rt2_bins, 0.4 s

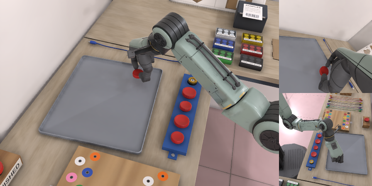R 483 -399 44, 0 0 -100, 31 -95 0, 15, tips 22 31 129, 23 79 131, 8 53 82, -13 49 73. Camera 563 356 681, -8 -72 -69, -100 6 5

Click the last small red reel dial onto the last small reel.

0 57 131 128 127 127 138 253 129 130 127 128 126 127 128 128 127 128 129 126
